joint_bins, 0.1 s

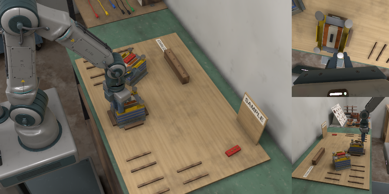R joints 23 5 16 139 -2 36 157, 365 -40 119, 0 0 -100, 31 -95 0, 20. Torso joints 457. Base. Camera 143 -849 1138, 25 61 -76, 92 -39 -1

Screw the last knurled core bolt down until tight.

128 128 128 128 128 128 128 29 128 128 128 128
